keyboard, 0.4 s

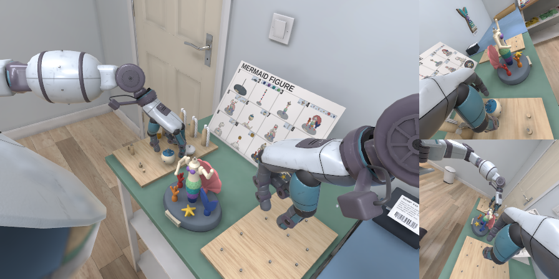R 134 336 267, 0 100 0, -52 0 85, 7, tips 21 39 153, 24 78 155, 9 54 93. L -90 546 651, 4 100 -1, -95 4 31, 41, tips 22 -16 153, 21 -100 155, 9 -55 93. Camera 609, 5 60 80, 100 -8 0

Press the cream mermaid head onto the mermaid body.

R> x1 L> f12 x1
